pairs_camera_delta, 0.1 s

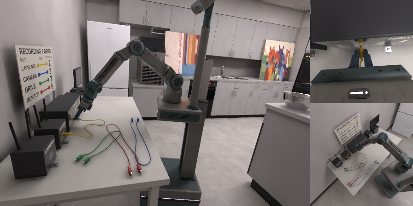R -484 86 974, -56 82 12, -26 -31 91, 13. Base. Camera 470, 8 -95 -29

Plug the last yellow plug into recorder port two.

position x=-10 y=+1 z=-3 rotation rx=-0.4 ry=-0.4 rz=+0.8 grip=-13 | base forward=+0 left=+0 turn_left=+0.0
